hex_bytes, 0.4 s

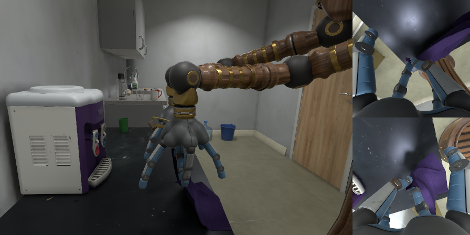R 5 297 748, 1 100 1, 43 0 -90, 0, tips 0 -9 181, 115 0 177, -1 8 183, -116 0 177. L 28 295 533, 2 100 0, -24 1 97, 0, tips 0 12 182, 116 0 177, 0 -6 182, -116 0 177. Camera 1197, 0 21 98, 100 -2 0

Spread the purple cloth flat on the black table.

4A36CAADE7EF7F67FDFFF800800800800800800800800800800800800B91877AD1800800800FFF800800800800800800800800800800800800
